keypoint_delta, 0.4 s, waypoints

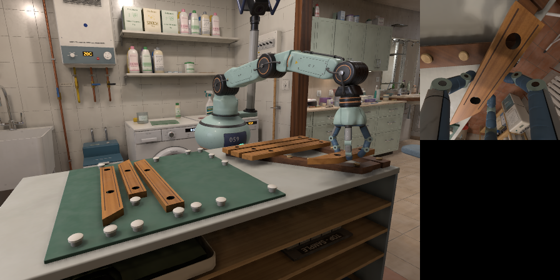R 442 221 747, 3 100 -8, 43 -9 -90, 53, tips 0 -37 148, 28 19 146, -27 19 148. Base. Camera 294, -1 21 98, 100 3 0

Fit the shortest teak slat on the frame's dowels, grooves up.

R499499500506499487493502514t500525491i497485496m506484497 B503549500
